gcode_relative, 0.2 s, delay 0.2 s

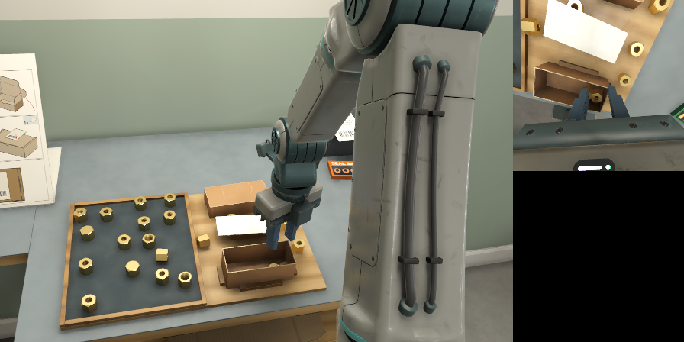R 480 -68 877, 0 0 -100, 35 -94 0, 31. Base. Camera -36 171 1509, 72 -25 -65, -25 -96 9

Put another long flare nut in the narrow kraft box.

G91 G1 X10.5 Y-6.4 Z-1.4 A-0.3 B-0.3 C8.0 S31.2
